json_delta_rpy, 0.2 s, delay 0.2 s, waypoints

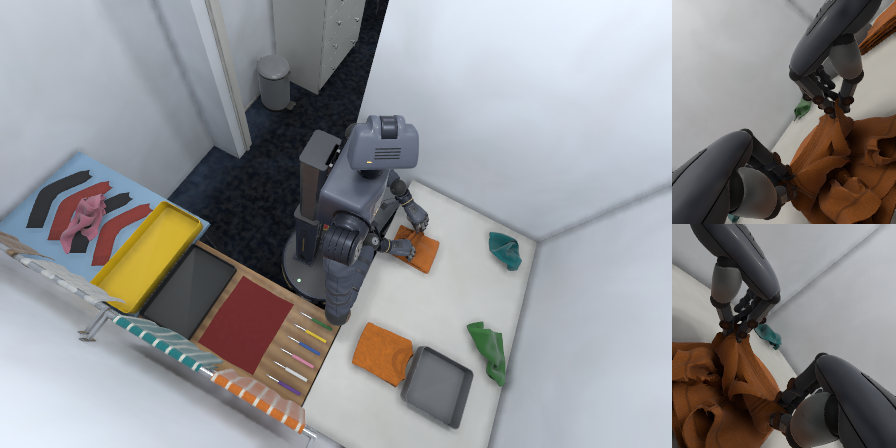R 350 15 843, 57 5 -82, 72 46 52, 0, tips 16 36 124, 21 50 126, 4 51 126, -13 47 122, -27 49 110. L 358 142 844, 55 -13 -82, -66 54 -52, 0, tips 15 -41 124, 22 -54 127, 4 -50 126, -13 -47 122, -27 -49 109. Base. Camera 73 -525 2085, -5 39 -92, 91 40 12

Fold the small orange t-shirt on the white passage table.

{"right": {"position": {"x": -8.9, "y": 0.4, "z": -18.0}, "rotation": {"roll": -0.1, "pitch": -2.1, "yaw": 0.0}, "thumb": {"thumb_x": 6.0, "thumb_y": 44.4, "thumb_z": -27.4}, "index": {"index_x": -4.5, "index_y": -27.6, "index_z": -15.5}, "middle": {"middle_x": 1.1, "middle_y": -13.6, "middle_z": -7.2}, "ring": {"ring_x": 0.1, "ring_y": 0.7, "ring_z": -0.3}, "little": {"little_x": 0.1, "little_y": 0.0, "little_z": 0.0}}, "left": {"position": {"x": -10.8, "y": -0.4, "z": -20.0}, "rotation": {"roll": -0.1, "pitch": -2.1, "yaw": 0.0}, "thumb": {"thumb_x": 6.6, "thumb_y": -44.7, "thumb_z": -28.1}, "index": {"index_x": -4.4, "index_y": 31.7, "index_z": -17.2}, "middle": {"middle_x": 1.4, "middle_y": 13.4, "middle_z": -7.7}, "ring": {"ring_x": 0.0, "ring_y": -0.1, "ring_z": 0.1}, "little": {"little_x": 0.2, "little_y": -0.9, "little_z": 0.9}}}
